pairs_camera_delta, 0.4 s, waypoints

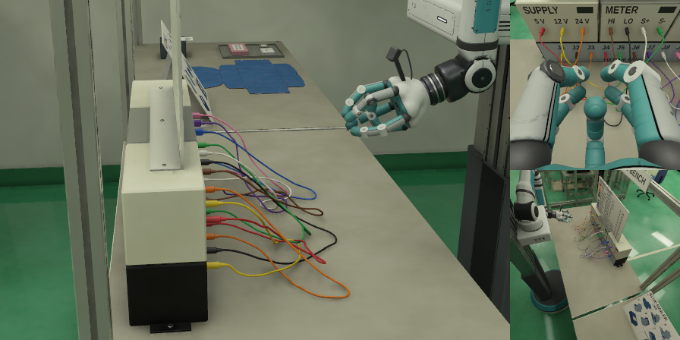R 193 -89 1500, -91 40 3, 24 48 84, 29, tips 0 -25 147, 24 -8 146, 13 17 146, 13 -17 93, -19 -7 147. Base. Camera 716, 0 -94 -35

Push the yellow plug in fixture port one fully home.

done
